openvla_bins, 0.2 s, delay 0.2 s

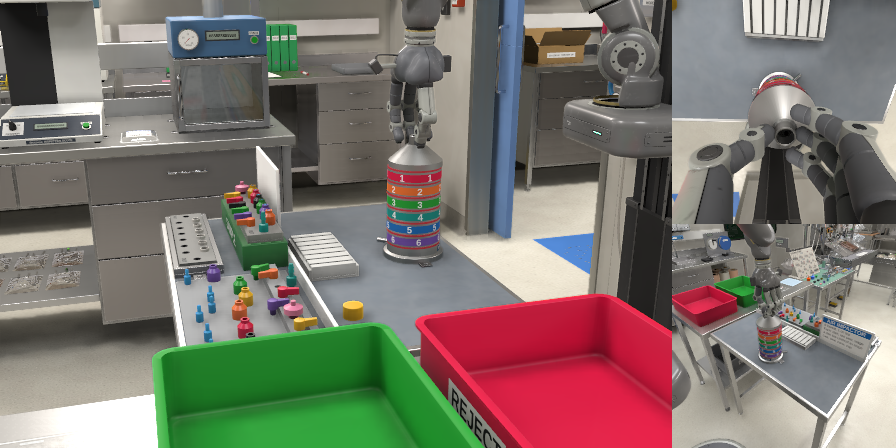R 160 -182 1504, 0 93 36, -25 -35 90, 25, tips 0 -23 176, 30 16 177, 0 25 180, -30 14 176. Base. Camera 539, -1 -95 -30

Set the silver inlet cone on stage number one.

128 128 128 128 128 128 69 128 123 128 128 135 129 128 131 127 128 136 129 128 128 128
